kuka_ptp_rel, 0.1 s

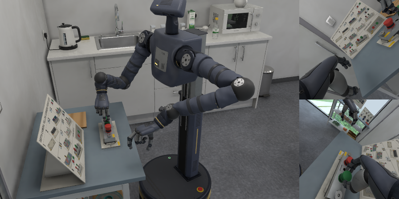R joints 25 16 -32 110 -134 87 158, 459 -29 95, 0 0 -100, 37 93 0, 28, tips 14 23 124, 24 66 125, 6 67 125, -10 43 56, -22 42 51. L joints 22 91 -56 133 1 -34 69, 439 329 122, 34 10 -94, -89 36 -29, 66, tips 15 -6 125, 24 -87 125, 7 -87 125, -10 -40 66, -21 -39 59. Torso joints 745. Base. Camera 873 1213 897, -43 -77 -48, -87 50 -2

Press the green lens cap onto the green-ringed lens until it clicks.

R: PTP_REL {A1 0.15, A2 -0.04, A3 0.04, A4 -0.25, A5 0.08, A6 -0.04, A7 -0.12}
R: GRIP(13.7)
L: PTP_REL {A1 0.01, A2 -0.03, A3 0.01, A4 0.01, A5 0.05, A6 -0.05, A7 -0.06}
L: GRIP(65.8)
